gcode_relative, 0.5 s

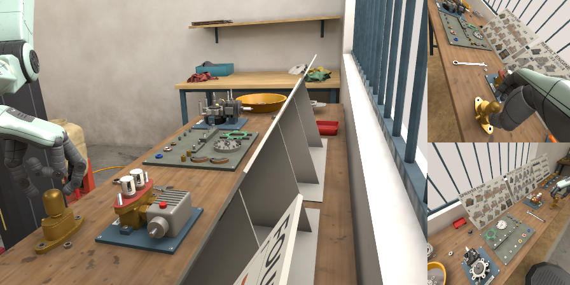R 455 -431 105, 0 0 -100, 83 56 0, 43, tips 20 25 149, 30 87 150, 8 87 149, -13 48 80. Base. Camera 936 -872 363, -32 89 -32, 95 31 -7

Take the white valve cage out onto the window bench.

G91 G1 X26.6 Y9.8 Z26.3 A0.1 B-0.8 C-13.5 S42.8
